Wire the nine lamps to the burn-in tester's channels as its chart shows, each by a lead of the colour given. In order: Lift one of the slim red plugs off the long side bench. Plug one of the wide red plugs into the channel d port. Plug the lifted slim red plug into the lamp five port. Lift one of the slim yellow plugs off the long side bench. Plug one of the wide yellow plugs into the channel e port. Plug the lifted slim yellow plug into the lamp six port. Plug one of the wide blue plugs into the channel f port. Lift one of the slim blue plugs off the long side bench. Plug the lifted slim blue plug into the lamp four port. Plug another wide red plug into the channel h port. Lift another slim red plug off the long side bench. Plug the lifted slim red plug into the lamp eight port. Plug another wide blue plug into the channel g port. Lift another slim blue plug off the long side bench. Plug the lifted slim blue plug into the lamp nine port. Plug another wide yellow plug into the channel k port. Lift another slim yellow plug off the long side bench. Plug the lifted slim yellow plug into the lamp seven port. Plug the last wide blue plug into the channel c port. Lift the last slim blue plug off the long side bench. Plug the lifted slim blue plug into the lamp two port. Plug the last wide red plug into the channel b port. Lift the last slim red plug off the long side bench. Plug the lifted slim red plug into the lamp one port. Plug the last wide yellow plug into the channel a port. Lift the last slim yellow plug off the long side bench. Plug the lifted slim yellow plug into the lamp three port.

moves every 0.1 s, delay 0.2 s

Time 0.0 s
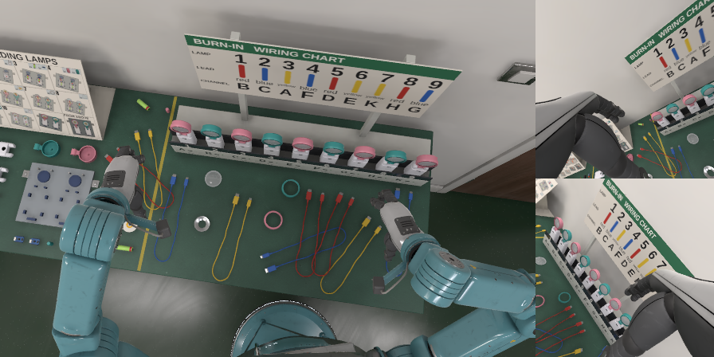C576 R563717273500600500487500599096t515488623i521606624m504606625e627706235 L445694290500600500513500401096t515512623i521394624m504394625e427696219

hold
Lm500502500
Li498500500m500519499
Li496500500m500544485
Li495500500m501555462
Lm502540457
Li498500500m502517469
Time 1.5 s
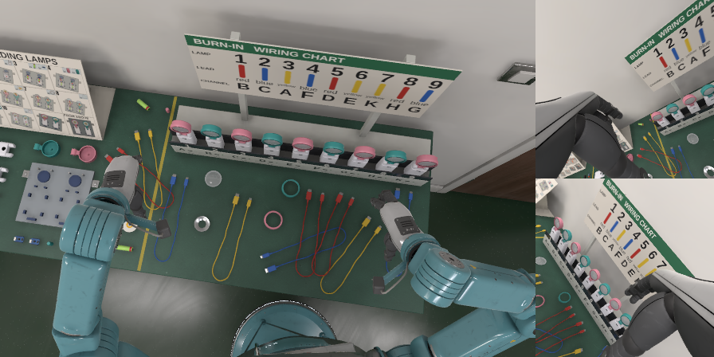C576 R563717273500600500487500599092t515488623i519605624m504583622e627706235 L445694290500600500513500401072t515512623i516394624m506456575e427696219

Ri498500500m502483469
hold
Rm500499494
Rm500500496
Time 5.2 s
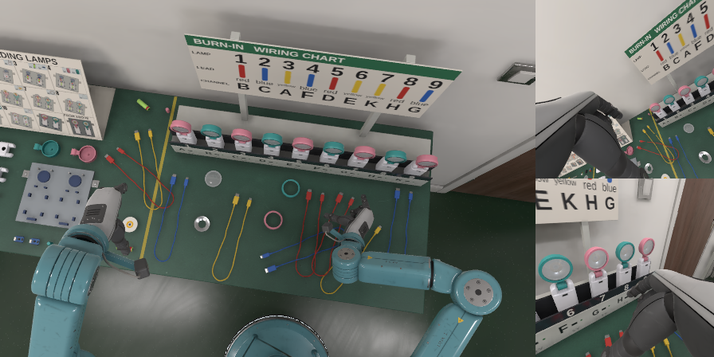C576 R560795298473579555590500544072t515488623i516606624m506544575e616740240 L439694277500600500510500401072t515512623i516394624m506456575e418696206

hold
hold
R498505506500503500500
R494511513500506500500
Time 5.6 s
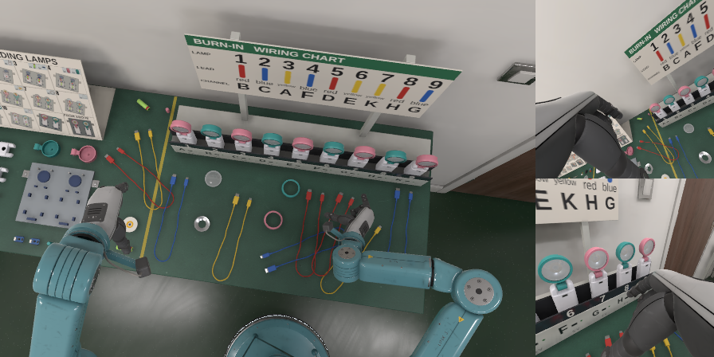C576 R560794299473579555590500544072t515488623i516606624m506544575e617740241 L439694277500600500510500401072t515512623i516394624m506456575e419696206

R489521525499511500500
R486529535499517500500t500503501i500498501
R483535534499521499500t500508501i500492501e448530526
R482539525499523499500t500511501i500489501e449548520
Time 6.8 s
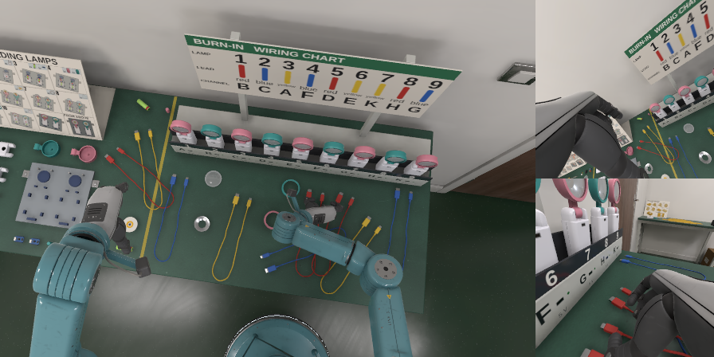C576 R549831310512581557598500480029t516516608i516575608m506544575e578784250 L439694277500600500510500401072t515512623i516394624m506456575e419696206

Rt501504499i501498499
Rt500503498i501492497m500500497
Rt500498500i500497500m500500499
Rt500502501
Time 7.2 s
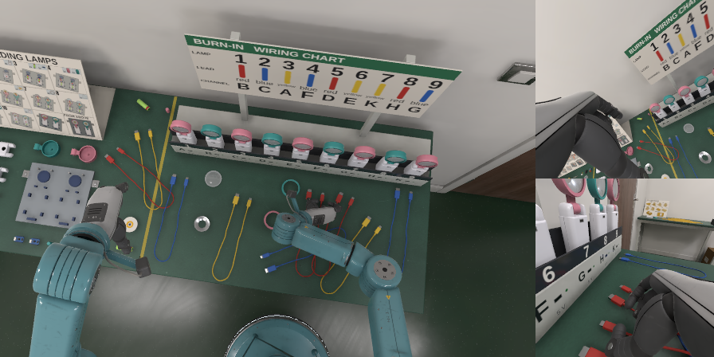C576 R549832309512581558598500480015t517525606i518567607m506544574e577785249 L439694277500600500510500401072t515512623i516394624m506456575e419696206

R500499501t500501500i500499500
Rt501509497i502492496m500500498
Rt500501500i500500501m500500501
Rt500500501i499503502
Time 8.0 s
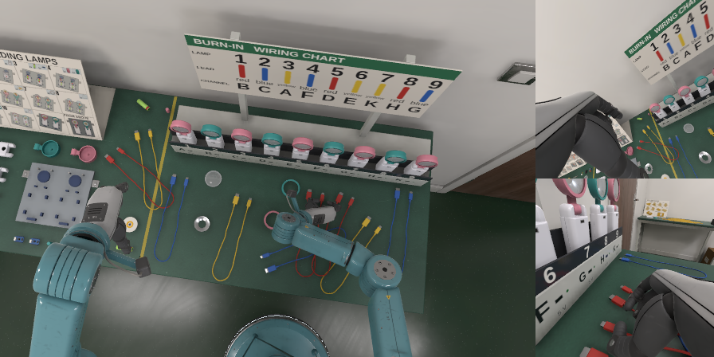C576 R549832310512581558598500480011t517528606i517565608m506544574e577785249 L439694277500600500510500401072t515512623i516394624m506456575e419696206

R502514510
R502517512
R502517512
R502513509
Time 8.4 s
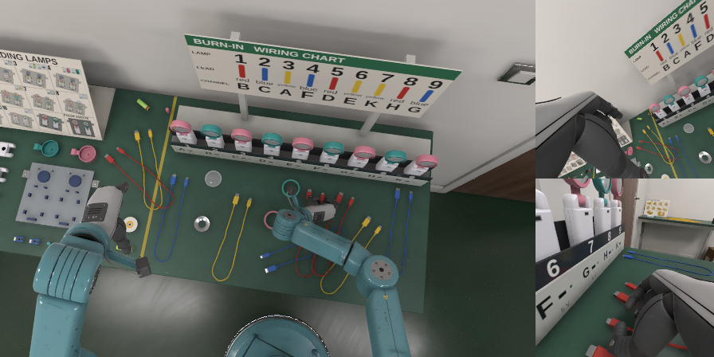C576 R550837313512581557598500480011t517528606i517565608m506544574e574786249 L439694277500600500510500401072t515512623i516394624m506456575e419696206

R502508506
R501509503t499502501i500497500
Rt499504501i500495500
Rt499504501i501495500
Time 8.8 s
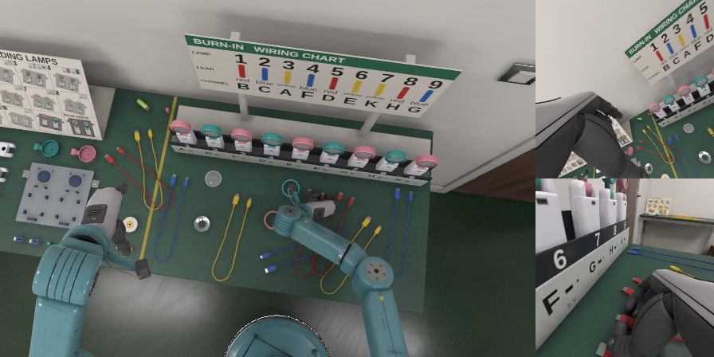C576 R550840316511581558598501480010t519529606i517565608m506544574e572787249 L439693276500600500510500401072t515512623i516394624m506456575e419696206

R502508501499501499500i501495500
Rt498502500i501495500
Rt497502500i500495500
Rt497503500i500495500
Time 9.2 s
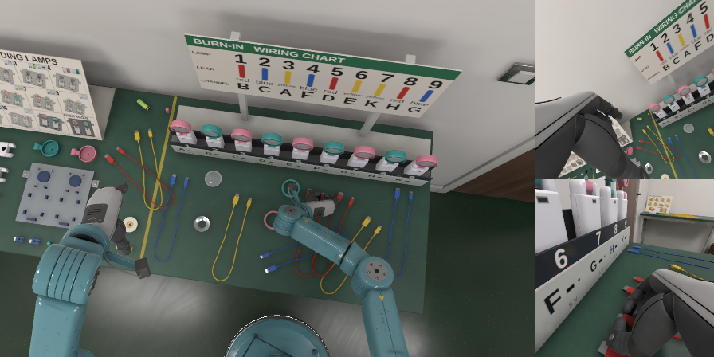C576 R550840316511581558598502480004t520533606i519559608m506544574e572787249 L438694276500600500510500401072t515512623i516394624m506456575e419696206

Rt497504500i500495500
Rt497500500i500499499
Rt498502498i501497497m500500498
R501506500t498504498i501496497m500500497
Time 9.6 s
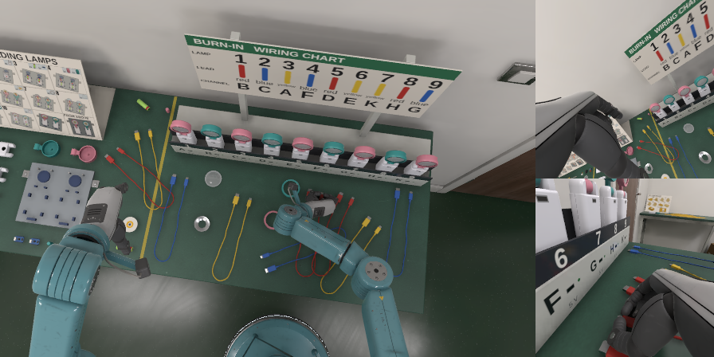C576 R550840317511581558598501480002t520533607i518555609m506544574e572787249 L439694276500600500510500401072t515512623i516394624m506456575e419696206

R501504500m500500497
R501500500m500500497
R501491500m500500497
R501482499m500500497
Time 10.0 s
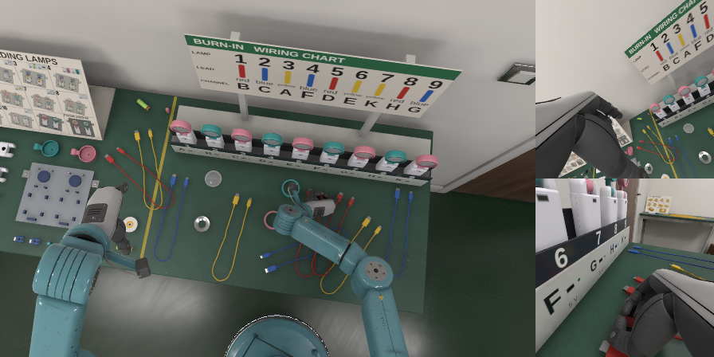C576 R550840317511581558598501480000t520534606i519555608m506544571e572787249 L439694277500600500510500401072t515512623i516394624m506456575e419696206

R500479499m500500497
R500482500t500501499i500498499m500500497
R500490500
Rt499502500i500498500m500501500
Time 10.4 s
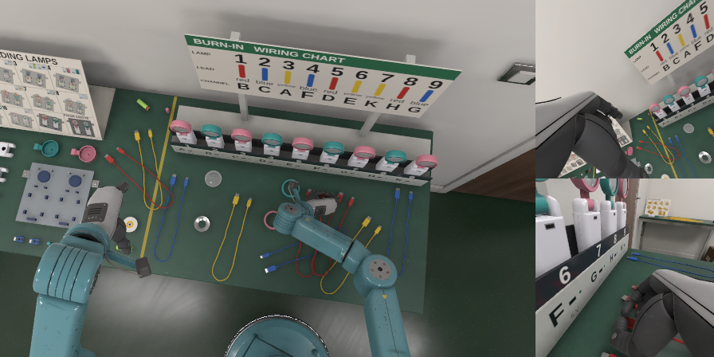C576 R550833316512581558598500480000t518534606i519555608m506544567e574785250 L439694277500600500510500401072t515512623i516394624m506456575e419696206

R500500500i500498500m500500501
Rt499504501i500498501m500500508
Rt500504501
Rt500504500
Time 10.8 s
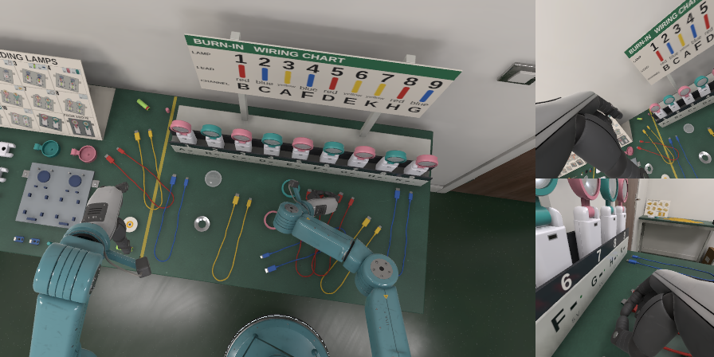C576 R550832316512581558598500480000t517537606i519552608m507544569e574784250 L439694277500600500510500401072t515512623i516394624m506456575e419696206

Rt500505500
R499501500t501501499i501497498
Rt501501499m500500498
Rt501501498m500500497
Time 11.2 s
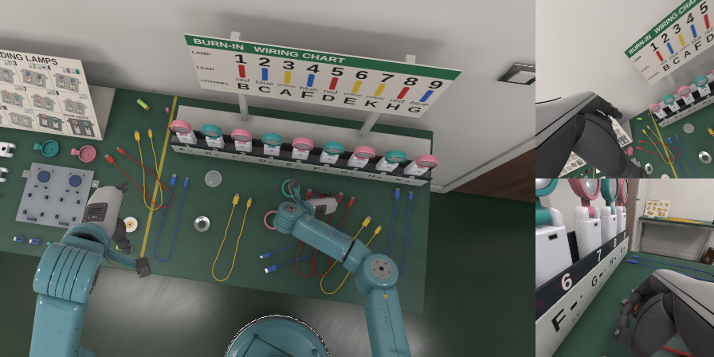C576 R550832316512581558598500480000t517541607i519552609m507544574e574784250 L439694277500600500510500401072t515512623i516394624m506456575e419696206

Rm500500497
R500502500t500502499m500500497
R500506500m500500497
R500512500
R500517500
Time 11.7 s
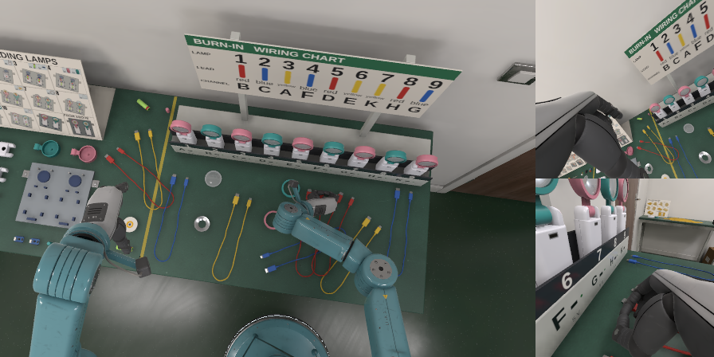C576 R550832316512581558598500480000t518540606i520551608m507544570e574784250 L439694277500600500510500401072t515512623i516394624m506456575e419696206

R500518499
R501514499
R500509500t500500499i500500499
R501507500t499495502i499506500m500500503
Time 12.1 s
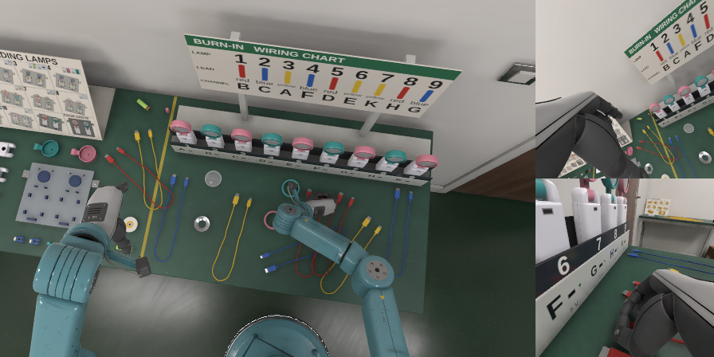C576 R550838316512581557598500479000t518540606i520551608m507544568e572787249 L439694277500600500510500401072t515512623i516394624m506456575e419696206

Rt499490502i498513501m500500505
Rt499489501i498514501m500500505
R500505500t498488502i498513501
Rt497488504i499504500
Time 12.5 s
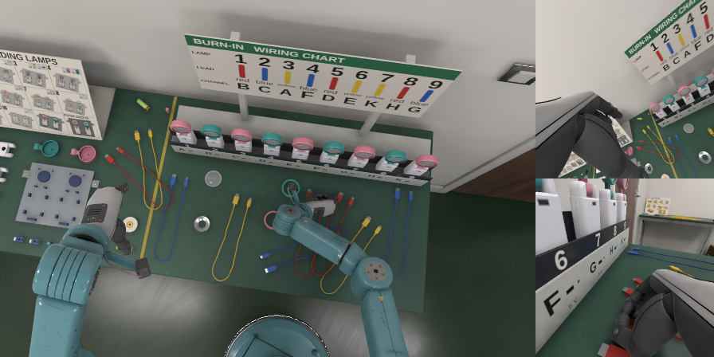C576 R550839316512581558598500479000t519537604i519559607m507544572e572787248 L439694277500600500510500401072t515512623i516394624m506456575e419696206

Rt497489504
Rt496490504
R500501499t497495502i500499500
R499495496t499498500
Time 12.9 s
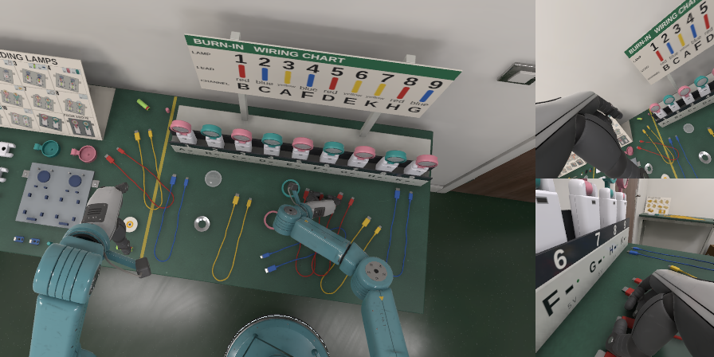C576 R550840316512581558598501480013t518528605i517567608m507544574e572788248 L439694277500600500510500401072t515512623i516394624m506456575e419696206

R498490491t500503499i500498499m500500499
R498484488t501505498i501497498m500500497
R498484488t501505499i501497499
R498487490t501501500i500501501m500500502
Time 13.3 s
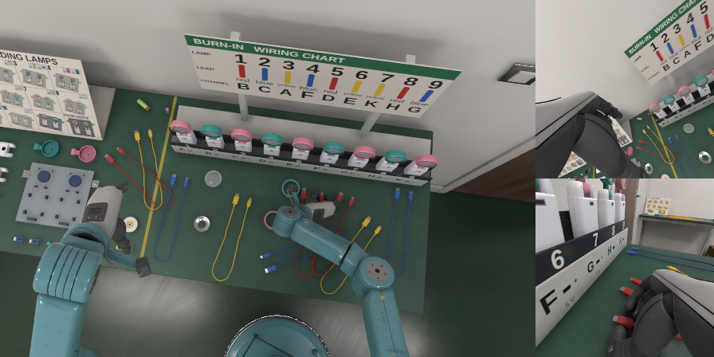C576 R550837313512581558598500480015t516525606i518565607m507544573e575787248 L439694277500600500510500401072t515512623i516394624m506456575e419696206

R499492494t500501500i499500501m500500502
Rt500500501i499502501m500500503
R500499499
hold
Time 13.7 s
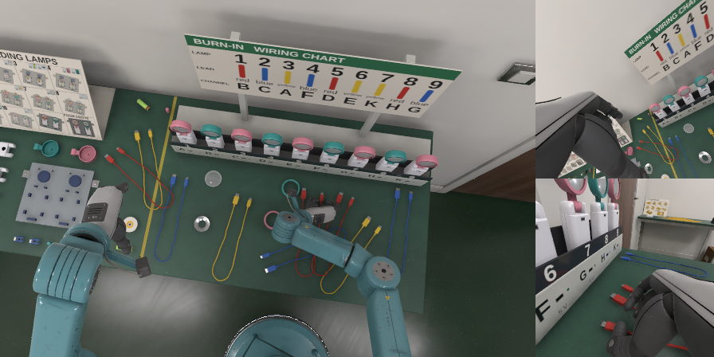C576 R549833310512581558598500480011t517528606i518564607m507544573e577787248 L439694277500600500510500401072t515512623i516394624m506456575e419696206

hold
R500504503500499500500
R500508506500498500500e499498501
R501514509500496500500
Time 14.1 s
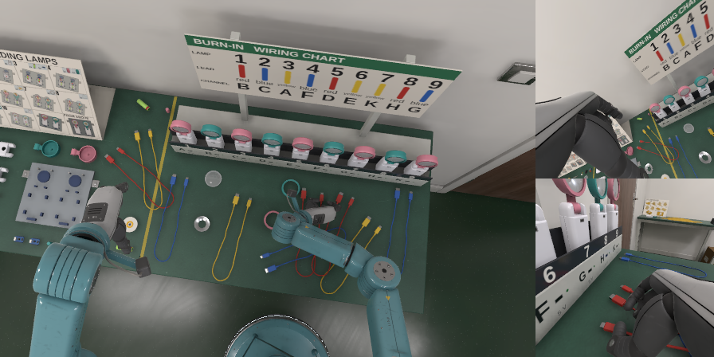C576 R549833310512581558598500480012t517528607i517566608m507544575e577787248 L439694277500600500510500401072t515512623i516394624m506456575e419696206

R501517512500495500500
R501517511500496500500
R501513508500497500500
R501508505
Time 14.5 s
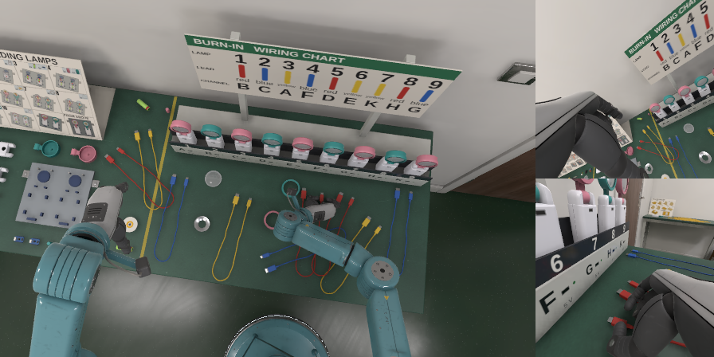C576 R549838314509581558599500484012t517528607i517566608m507544575e576787248 L439694277500600500510500401072t515512623i516394624m506456575e419696206

R501505503
hold
Rt500504501i500496501
hold
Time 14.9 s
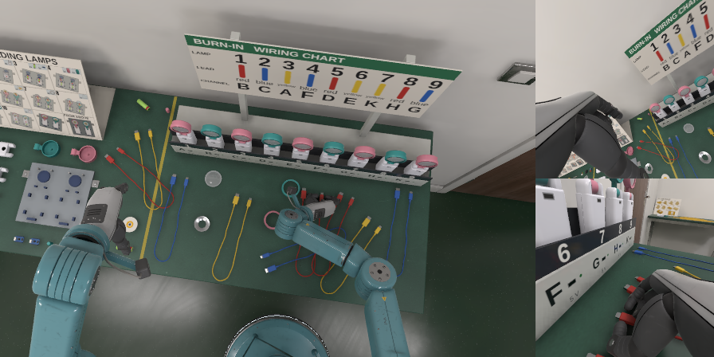C576 R549841316508581559599500487011t518529606i518565607m507544575e575788248 L439693276500600500510500401072t515512623i516394624m506456575e419696206

Ri501496501
R500505501t500503500i501495500
hold
Rt499502500i500495500
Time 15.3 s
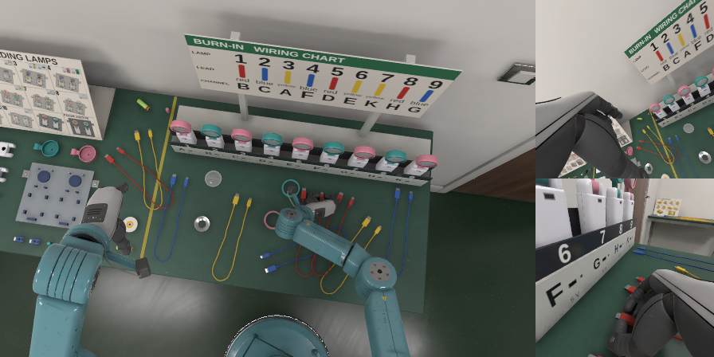C576 R550840316508581559599500487007t518531606i518562608m507544575e575788248 L439694276500600500510500401072t515512623i516394624m506456575e419696206

Rt499502500i500496500
Rt499500500i499500500
Rt499500499i500499499m500500499
Rt500502499i501498499m500500497
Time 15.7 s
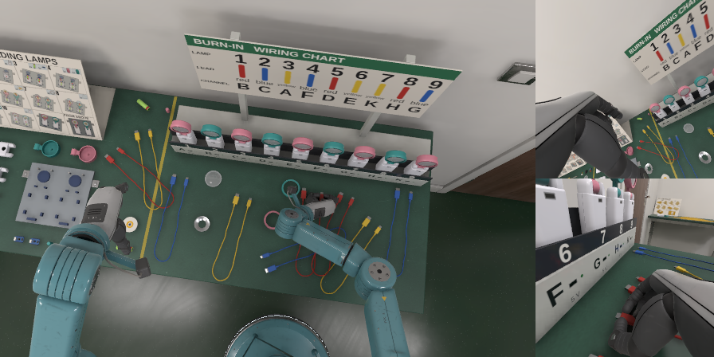C576 R550841316508581559599500487002t518534606i519558607m507544574e575788248 L439694276500600500510500401072t515512623i516394624m506456575e419696206

R500503499m500500497
R500500499t499503499i500497499m500500497
R500494500m500500497
R500484500
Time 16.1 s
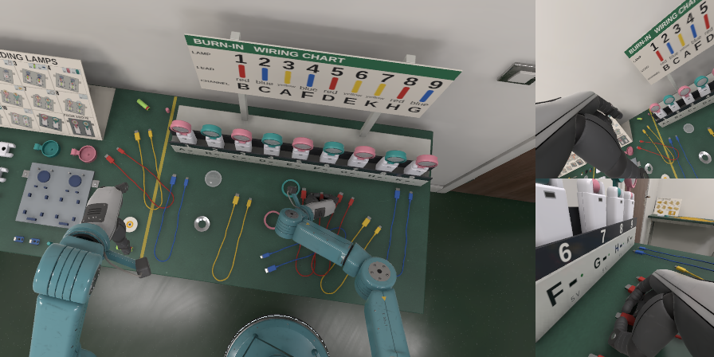C576 R550841316508581558599500487002t519534606i519557607m507544571e575788248 L439694277500600500510500401072t515512623i516394624m506456575e419696206

R500479500t500501500i500497500m500500497
R500480500i500498500m500500497
R500486500m500500498
hold
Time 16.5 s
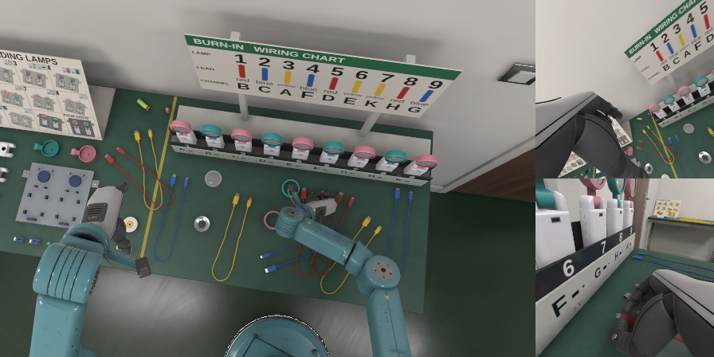C576 R549834316508581558599500487002t518534606i518557608m507544568e576786249 L439694277500600500510500401072t515512623i516394624m506456575e419696206

Rm500500501
hold
Rt500502500i500497499
R498498499501499500500t500503499
R496494497502496501500i501496498e506496501
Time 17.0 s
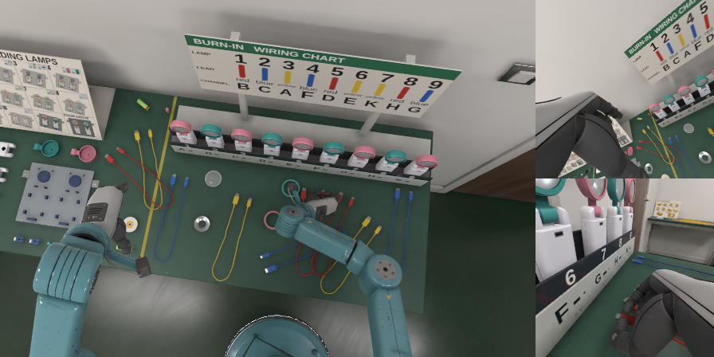C576 R550832316508581558599500487002t518534606i518557608m507544567e577785249 L439694277500600500510500401072t515512623i516394624m506456575e419696206

R491487494503492501500m500500499e511494501
R485479490506488501500e515494501
R480474487508484502500e517494501
R477470486509482502500e518492501
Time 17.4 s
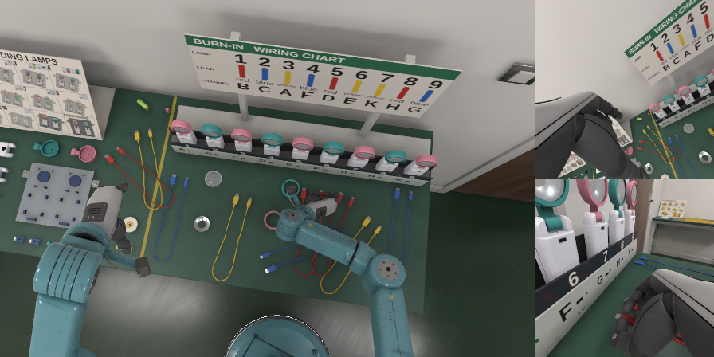C576 R547829315503579561600501493002t518534606i519557608m507544567e580783250 L439694277500600500510500401072t515512623i516394624m506456575e418696206

R476469485509481502500t501504498i501495498m500501499e515491501
R476469485509481502500t501505498i501495497m500501498
R476469486509481502500t501506498i501494497m500500497e512500497
R476469485509481502500m500500498e510509494
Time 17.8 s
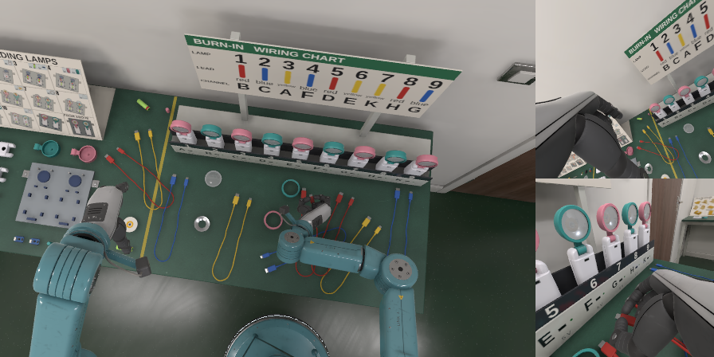C576 R536814309482569570597503523002t518534606i519557608m507544566e588779250 L439694277500600500510500401072t515512623i516394624m506456575e419696206

R478467484507482501500t500507497i501493496m500500498
R480463482504484500500
R482459479500485498500t500506497i501494497
R484457476496487496500t501505497e497477509
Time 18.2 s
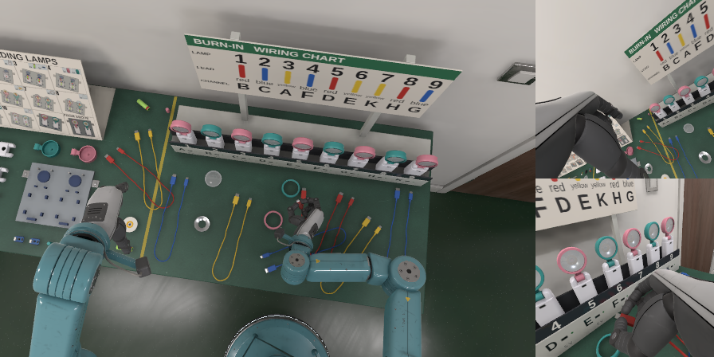C576 R525800302462561569588501548002t518534607i519557608m507545563e591779249 L439694277500600500510500401072t515512623i516394624m506456575e419696206

R486455474494488494500t501506497e492471511
R485454473493488494500i501493496e491456512
R485454473492488493500t500507497e492442511
R487453474492489493500e493438507
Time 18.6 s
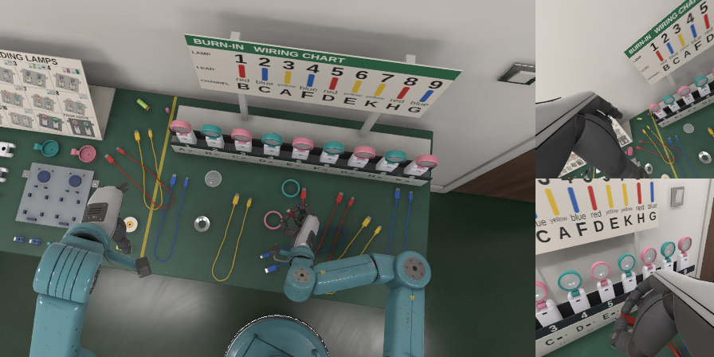C576 R518781291453567557577499564002t519534607i519557608m507545563e589766254 L439694277500600500510500401072t515512623i516394624m506456575e419696206

R489454477493490495500e494438500
R491454481495492497500e497440494
R495454487498495499500e504443489
R499455492501497501500t501506497i501494496e508448484
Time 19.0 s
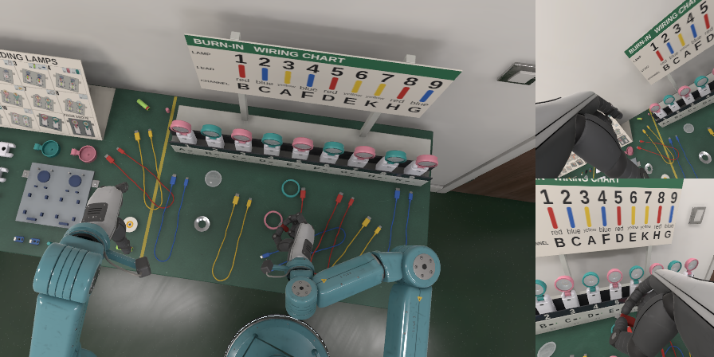C576 R512762280451576543566499575002t518534607i519557608m507545563e587740254 L439694277500600500510500401072t515512623i516394624m506456575e419696206

R501456496502499503500t500504498i500496497e511451480
R502456498503500504500t500503499i500497498m500500501e511455477
R502456498503500505500m500500502e509468481
R502456498503500505500e505479486
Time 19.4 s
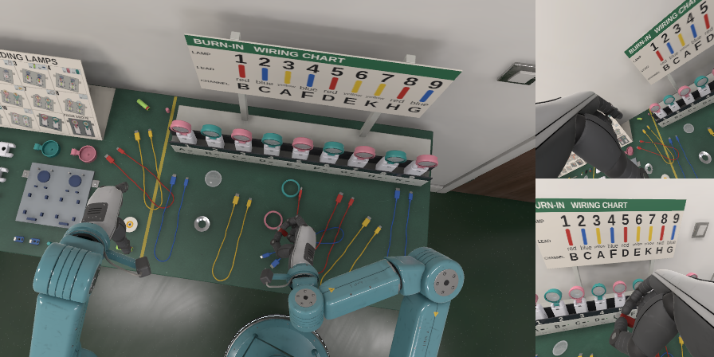C576 R512742277448574542563500578002t518534607i518557608m507545563e591718246 L439694277500600500510500401072t515512623i516394624m506456575e419696206

R502456498503500504500m500500502e501483489
R502456498503500504500e504481486
R502456498504500504500e504477482
R502457498504500504500e503481484
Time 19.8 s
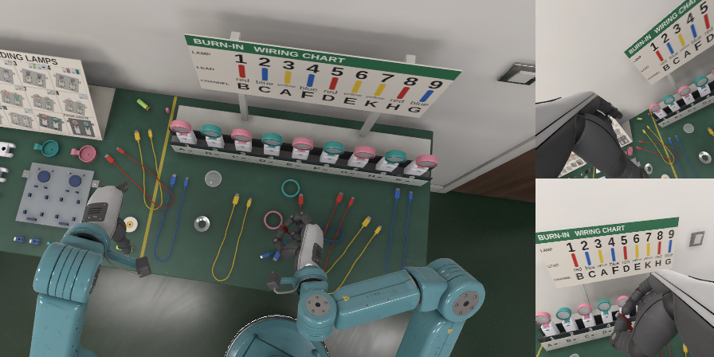C576 R512723276444569546563500578002t518534607i519556608m507545565e592710240 L439694277500600500510500401072t515512623i516394624m506456575e419696206

R502457498503500504500e499485487
R502457498503500504500e497487489
R502457498504500504500
R501460497504500504500t501504498
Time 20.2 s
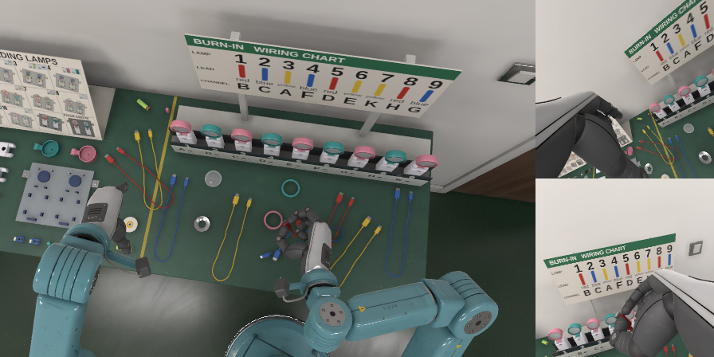C576 R513707275440564548563500578002t518534607i519556608m507545565e592704235 L439694277500600500510500401072t515512623i516394624m506456575e419696206

R501468498503500503500t501505497i501496498m500500499
R501478499502500502500t501504498
R500488500501500502500i500497499
R500495500i500497499
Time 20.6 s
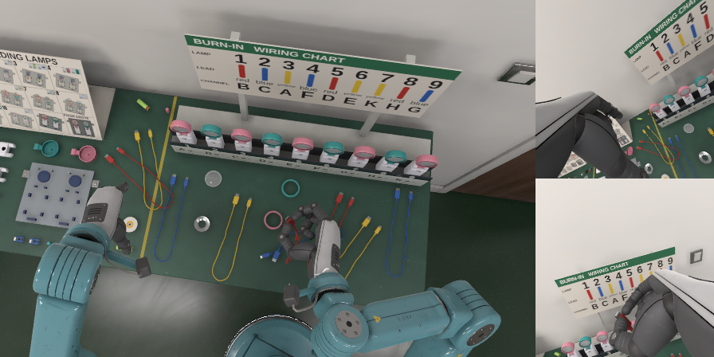C576 R513690274437559551563500578002t519534607i519556608m507545565e590699231 L439694277500600500510500401072t515512623i516394624m506456575e419696206

Rm500500501
hold
hold
hold
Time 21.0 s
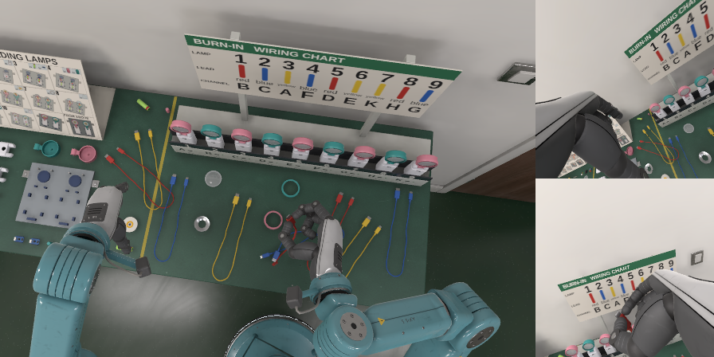C576 R513687274436557552563500578002t519534607i518557608m507545565e590698231 L439694277500600500510500401072t515512623i516394624m506456575e419696206

hold
hold
hold
hold
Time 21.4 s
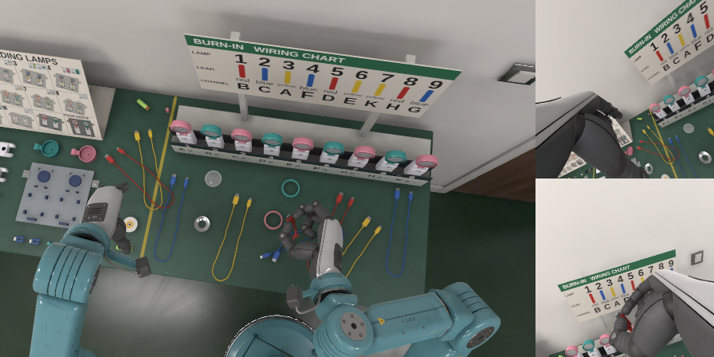C576 R513687274436557552563500578002t519534607i518557608m507545565e590698231 L439694277500600500510500401072t515512623i516394624m506456575e419696206

hold
hold
hold
hold
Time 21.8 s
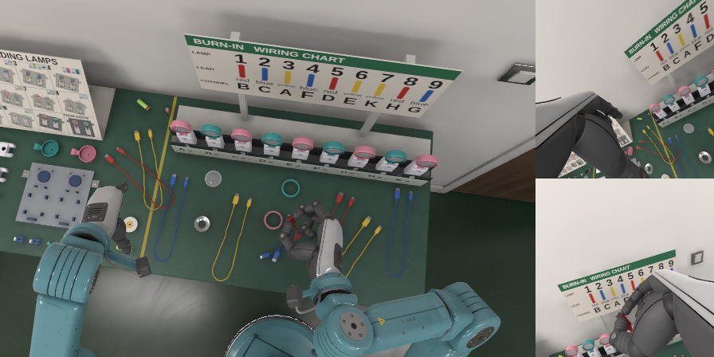C576 R513687274436557552563500578002t519534607i518557608m507545565e590698231 L439694277500600500510500401072t515512623i516394624m506456575e419696206

hold
hold
hold
hold
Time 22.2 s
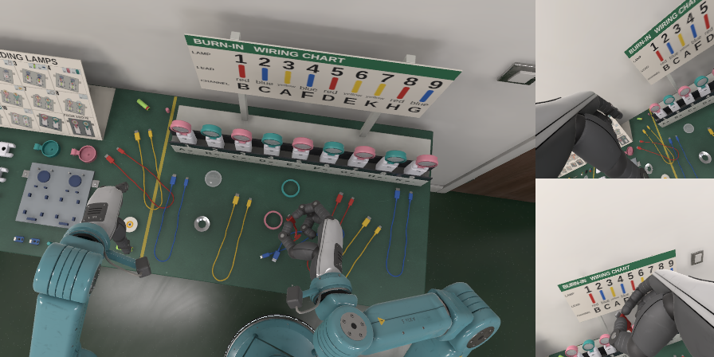C576 R513687274436557552563500578002t519534607i518557608m507545565e590698231 L439694277500600500510500401072t515512623i516394624m506456575e419696206

hold
hold
hold
hold
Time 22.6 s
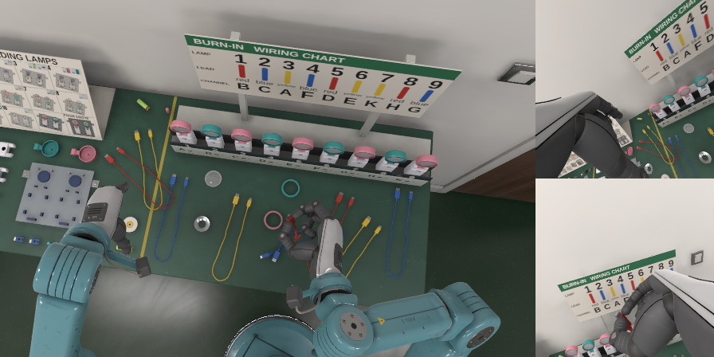C576 R513687274436557552563500578002t519534607i518557608m507545565e590698231 L439694277500600500510500401072t515512623i516394624m506456575e419696206

hold
hold
hold
hold
